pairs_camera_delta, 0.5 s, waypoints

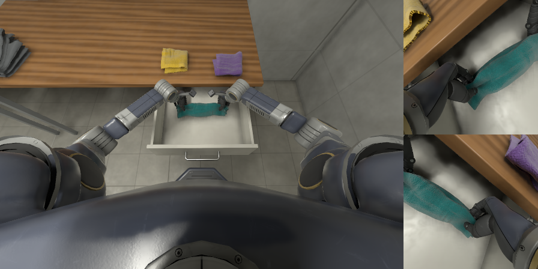R 106 -151 793, -8 56 82, -7 -83 56, 9, tips 19 37 123, 21 63 125, 4 59 125, -13 56 121, -27 56 109. L -102 -150 793, 9 56 82, -7 83 -56, 8, tips 18 -37 124, 23 -61 126, 4 -59 126, -12 -55 121, -28 -55 109. Base. Head 0 69. Camera 1377, 0 -36 -93

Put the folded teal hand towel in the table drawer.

R: position x=+0 y=+2 z=+8 grip=-9 thumb thumb_x=+0 thumb_y=+27 thumb_z=-13 index index_x=-1 index_y=-18 index_z=-7 middle middle_x=+0 middle_y=-9 middle_z=-4 ring ring_x=+1 ring_y=-2 ring_z=-1 little little_x=+0 little_y=+0 little_z=+0 | L: position x=-1 y=+2 z=+9 grip=-8 thumb thumb_x=+1 thumb_y=-29 thumb_z=-14 index index_x=-2 index_y=+19 index_z=-8 middle middle_x=+1 middle_y=+11 middle_z=-5 ring ring_x=+0 ring_y=+2 ring_z=-1 little little_x=+0 little_y=+0 little_z=+0 | base forward=+0 left=+0 turn_left=+0.0 | head pan=+0.1 tilt=-0.1
